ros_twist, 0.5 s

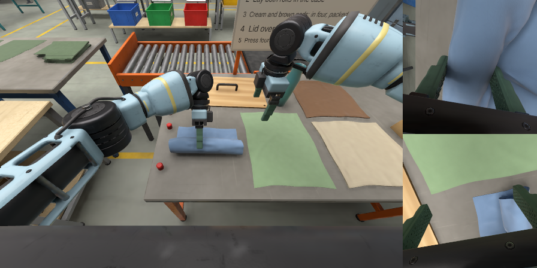R 577 -205 141, -1 0 -100, -100 1 1, 110. L 490 6 39, -62 -1 -79, 79 0 -62, 55. Base. Head 0 53. Camera 197 0 477, 60 0 -80, 0 -100 0

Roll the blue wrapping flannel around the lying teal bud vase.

right_twist: {linear: {x: 0.000, y: 0.000, z: 0.000}, angular: {x: 0.00, y: 0.00, z: 0.00}}
right_gripper: {position: 0.110}
left_twist: {linear: {x: -0.007, y: -0.002, z: 0.013}, angular: {x: 0.01, y: -0.01, z: 0.00}}
left_gripper: {position: 0.077}
cmd_vel: {linear: {x: 0.000, y: 0.000}, angular: {z: 0.000}}
head: {pan: 0.00, tilt: 0.00}
